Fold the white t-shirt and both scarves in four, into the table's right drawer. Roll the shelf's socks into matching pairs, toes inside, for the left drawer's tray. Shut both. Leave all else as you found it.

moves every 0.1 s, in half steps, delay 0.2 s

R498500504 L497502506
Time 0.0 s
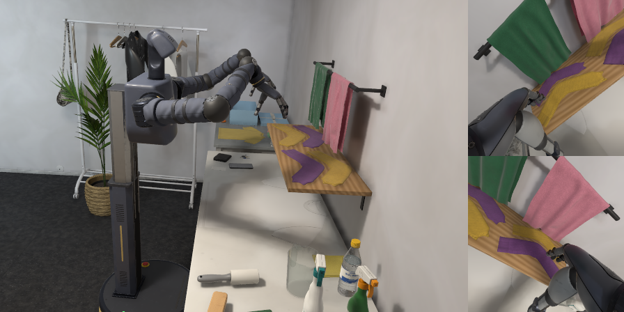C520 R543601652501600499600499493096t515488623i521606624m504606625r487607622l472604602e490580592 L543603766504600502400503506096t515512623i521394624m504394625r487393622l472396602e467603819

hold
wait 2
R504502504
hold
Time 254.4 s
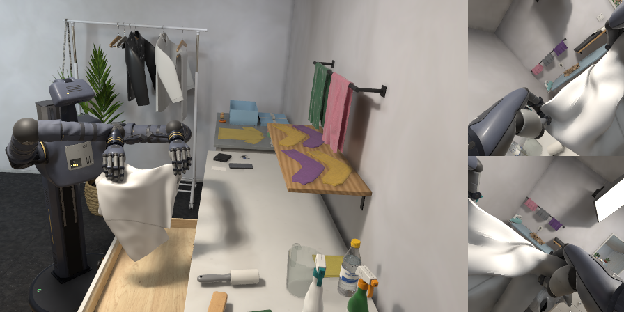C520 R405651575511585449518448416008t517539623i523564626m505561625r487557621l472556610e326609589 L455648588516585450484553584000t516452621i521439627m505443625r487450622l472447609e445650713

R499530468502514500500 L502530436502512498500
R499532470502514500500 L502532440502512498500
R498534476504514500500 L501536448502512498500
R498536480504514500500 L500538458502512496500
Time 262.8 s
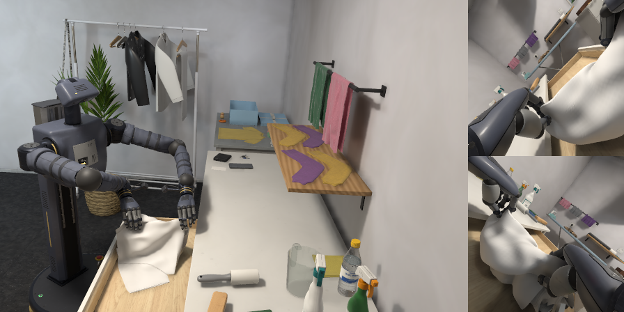C520 R408728624521590462544457422008t518539623i522564626m505560625r487556621l472556609e372658600 L459724626516589457503543590000t516452621i521439627m505443625r487450622l472447609e434681750

R474502473500510500500e471476451 L476502455498510500500 B500500524
R476502474500510500500e469480447 L476502455498510500500 B500500523
R475502471500510502500e469482449 L474502455500510500500 B500500522
R477500472500510500500e470480453 L476500457500508500500 B500500522
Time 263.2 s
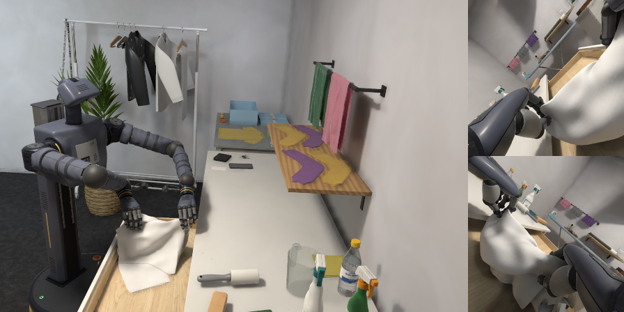C520 R408728624522590462544457422008t518539623i522564626m505560625r487556621l472556609e378655600 L460724626516589457503543590000t516452621i521439627m505443625r487450622l472447609e431683750

R476500474500510500500e471478451 L478500460500508500500 B500500521
R478502476498510500500e472486453 L478500462500508500500 B500500520
R478502478498508500500e473482451 L477500464500508500500 B500500518
R478500476498508500500e472484453 L477502464500508500500 B500500517
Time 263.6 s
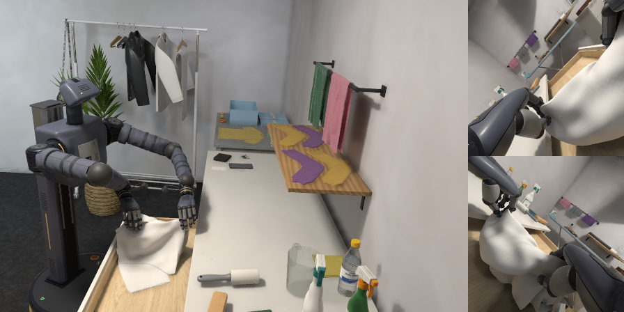C520 R408728624521590462544457421008t518539623i522564626m505560625r487556621l472556609e382653601 L459724626516589457503543590000t516452621i521439627m505443625r487450622l472447609e428684748

R480498476498508500500e472482453 L479502466498508500500 B500500516
R482498478498508500500 L481500470498508500500 B500500514
R484498482498508500500 L482502474500506500500 B500500512
R486498483498508500500 L482500476500506500500 B500500511
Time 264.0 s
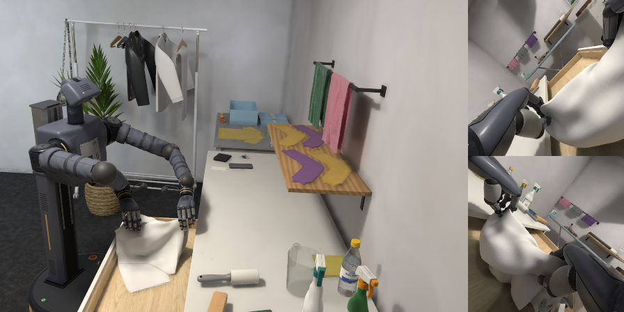C520 R407728623521590463544457421008t518539623i522564626m505560625r487556621l472556609e385652601 L459725625515589457504543590000t516452621i521439627m505443625r487450622l472447609e425685747

R486496483496508500500e476484457 L484500478 B500500509
R487494485496506500500e477480464 L488500483500504500500 B500500507
R489494489496504498500 L489500485500504500500 B500500505
R491498491498504498500 L491500491
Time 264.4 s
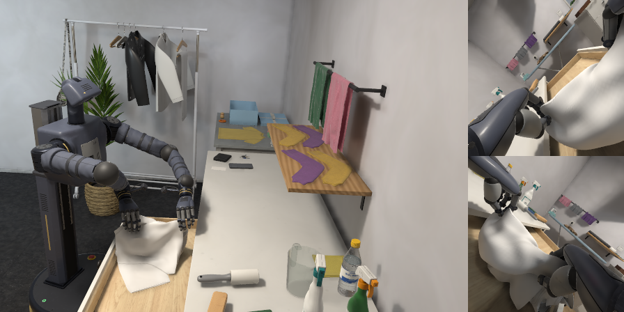C520 R406728622520591463543458420008t518539623i522564626m505560625r487556621l472556609e386651601 L458724623514589457504543590000t516452621i521439627m505443625r487450622l472447609e424686745

R493498491496504500500 L491500493500502500500
R495496493496504500500 L492500495
R496494496 L494500497500502498500
R496494496 L496500500
